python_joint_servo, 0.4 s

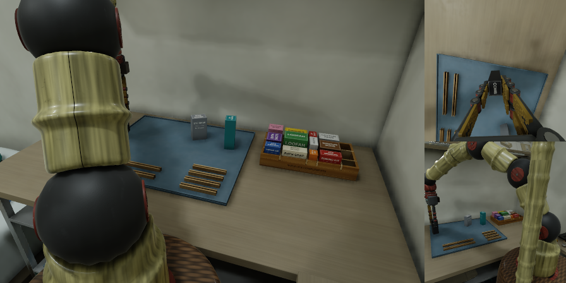R joints -21 29 22 68 0 61 110, 684 246 133, 0 0 -100, 100 0 0, 30. Torso joints 143. Base. Camera -209 -159 515, 87 7 -49, 9 -100 1
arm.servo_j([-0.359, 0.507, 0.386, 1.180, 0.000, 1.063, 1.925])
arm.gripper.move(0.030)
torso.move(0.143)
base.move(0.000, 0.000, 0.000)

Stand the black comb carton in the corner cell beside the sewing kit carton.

arm.servo_j([-0.231, 0.345, 0.382, 1.289, 0.000, 1.118, 1.819])
arm.gripper.move(0.026)
